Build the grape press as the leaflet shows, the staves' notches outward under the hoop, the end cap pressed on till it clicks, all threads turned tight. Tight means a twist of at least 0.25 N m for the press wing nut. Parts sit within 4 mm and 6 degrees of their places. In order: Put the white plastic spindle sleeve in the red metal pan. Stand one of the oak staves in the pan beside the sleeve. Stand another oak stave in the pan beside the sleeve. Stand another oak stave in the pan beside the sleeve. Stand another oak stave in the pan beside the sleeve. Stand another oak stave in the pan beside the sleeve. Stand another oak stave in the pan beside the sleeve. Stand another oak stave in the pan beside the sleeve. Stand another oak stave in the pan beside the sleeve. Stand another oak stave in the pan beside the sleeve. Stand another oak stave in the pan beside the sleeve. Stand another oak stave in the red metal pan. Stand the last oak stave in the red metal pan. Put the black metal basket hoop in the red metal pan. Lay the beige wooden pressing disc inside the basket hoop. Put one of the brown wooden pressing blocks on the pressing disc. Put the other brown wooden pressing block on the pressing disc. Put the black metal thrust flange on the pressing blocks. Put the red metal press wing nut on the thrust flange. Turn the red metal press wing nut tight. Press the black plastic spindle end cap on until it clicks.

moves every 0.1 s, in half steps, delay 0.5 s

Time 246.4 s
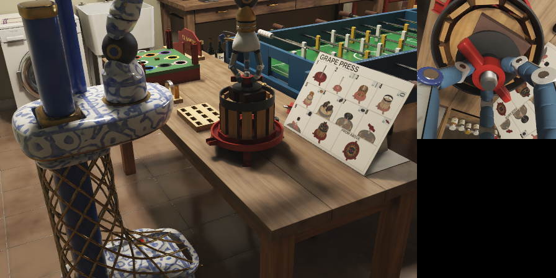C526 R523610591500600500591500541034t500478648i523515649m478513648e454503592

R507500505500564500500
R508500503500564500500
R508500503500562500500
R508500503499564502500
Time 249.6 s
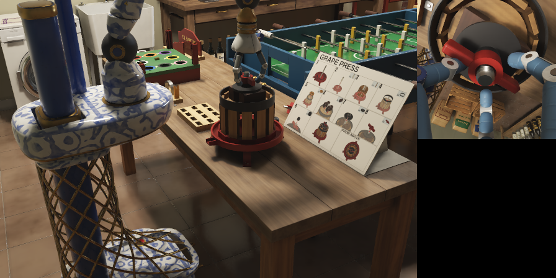C526 R522610589497600499543500410056t500465644i532518647m468518647e455504596

R513474516t500499501i496498499m504498499
R516450519t500508499i487493497m513492496
R524430529501502498500t500517495i479488492m522488492
R538428541502498497500t500502500i503502501m496502501
R542466558501492498500
R552504580501486498500
R561538591500482500500
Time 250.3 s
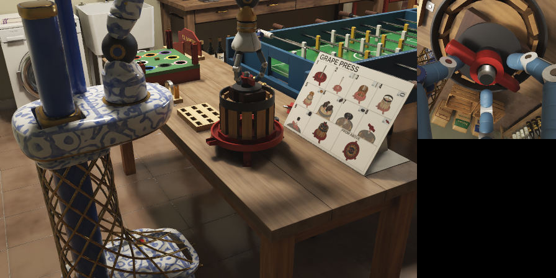C526 R522609590497600499543501410057t500461647i531518646m469518647e454503596

R561556591501480498500e573540524
R559566587501480498500
R557572583501482498500
R552586577502484497500
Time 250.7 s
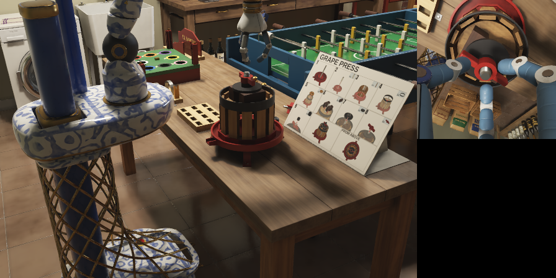C526 R529597598499600499547500412044t500467646i525514645m475514645e454503598

R544596567502486497500
R535606551501488498500
R528616541501490498500
R520618528502494497500
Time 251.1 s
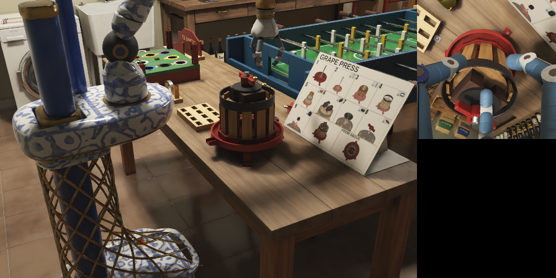C526 R542607618498600499559500419055t500464647i531518646m469518647e469512604

R512614518502496497500
R507594507
R503566502
R501534498
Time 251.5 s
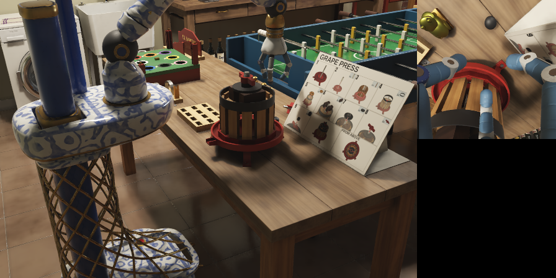C526 R551628633498600499567500426055t500464647i531518646m469518647e484525612

hold
hold
hold
R500500500
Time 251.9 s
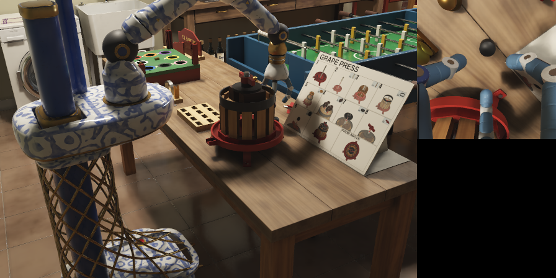C526 R554652637499600500570501428056t500464647i531518646m469518647e493539617

R500502500
R501516503
R499532504
R502544504
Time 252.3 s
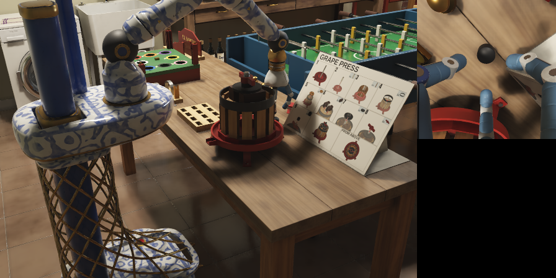C526 R554656637500600500570500428056t500464647i531518646m469518647e494541617

R501548503
R500540500
R500528500
R500514500
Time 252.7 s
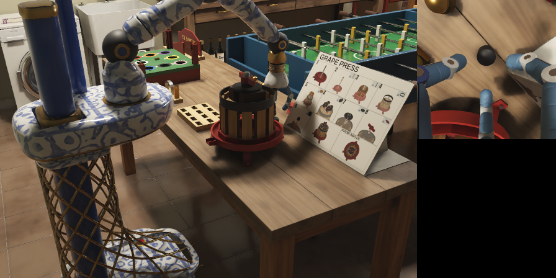C526 R554659637500600500570500428056t500464647i531518646m469518647e495542617

R500504500
hold
hold
Rt500503500i498499500m502499500
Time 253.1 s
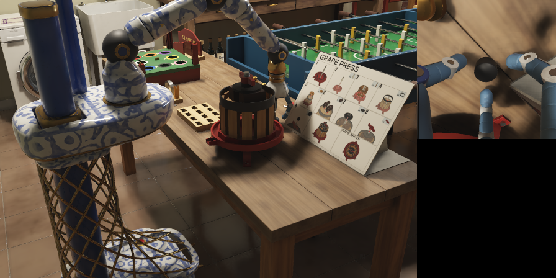C526 R554668638500600500570500428056t500464647i531518646m469518647e498549619

Rt500509500i493496500m507496500
Rt500512500i490494500m510494500
Rt500513500i490494500m510494500
Rt500511500i490494500m510494500
Rt500506500i496498500m504498500
Rt500502500i495497500m505498500
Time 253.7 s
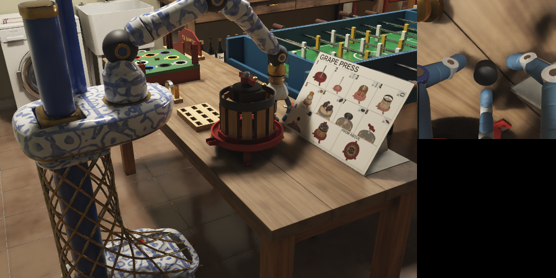C526 R554669638500600500570500428055t500464647i531518646m469518646e498550619

Rt500508497i491495496m509495496
Rt500520489i475486485m524486485
Rt500530481i465479471m535480472
Rt500528482i466480473m534481474
